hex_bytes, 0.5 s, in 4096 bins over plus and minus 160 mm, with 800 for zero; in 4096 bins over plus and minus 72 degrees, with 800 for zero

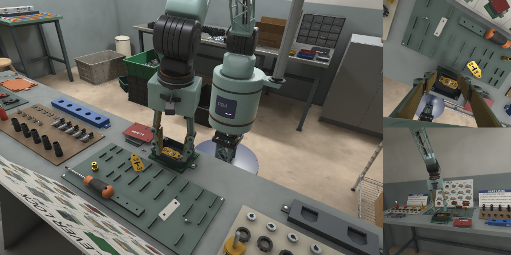R -37 461 557, -4 100 8, -97 -6 24, 71. Base. Camera 1386, 3 56 83, 100 -5 0

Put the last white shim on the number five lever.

CB06EA76E6D66BD39798C800800800
